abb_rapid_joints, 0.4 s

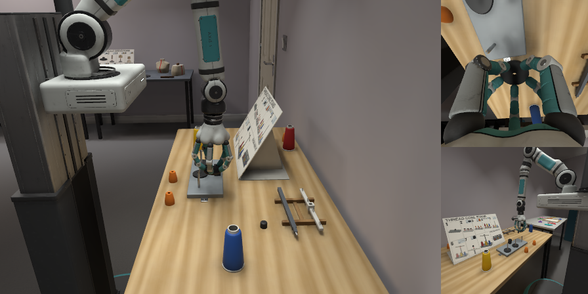R joints -8 42 134 -2 6 75, 385 44 123, -3 -1 -100, 42 -91 -1, 42, tips 0 -27 145, 29 -9 146, 18 25 145, -18 24 145, -29 -10 146. Torso joints 850. Base. Camera 385 -912 589, 3 92 -39, 100 -3 -2
MoveAbsJ [-7.7,41.8,133.7,-1.8,6.4,74.6], vmax, fine, tool0;
g_MoveTo 42.5;
Set_thumb [0.0,-27.2,144.7];
Set_index [28.8,-9.4,145.8];
Set_middle [17.9,24.8,145.4];
Set_ring [-17.6,24.2,145.5];
Set_little [-28.8,-9.7,145.6];
Set_torso [850.5];
Set_base [0.0,0.0,0.0];

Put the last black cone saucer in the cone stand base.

MoveAbsJ [-17.4,41.5,140.2,1.3,-1.4,77.5], vmax, fine, tool0;
g_MoveTo 24.2;
Set_thumb [0.0,-23.2,142.9];
Set_index [18.8,-5.6,141.7];
Set_middle [13.0,17.9,142.2];
Set_ring [-12.8,17.3,142.1];
Set_little [-18.9,-5.8,141.4];
Set_base [0.1,0.0,0.0];
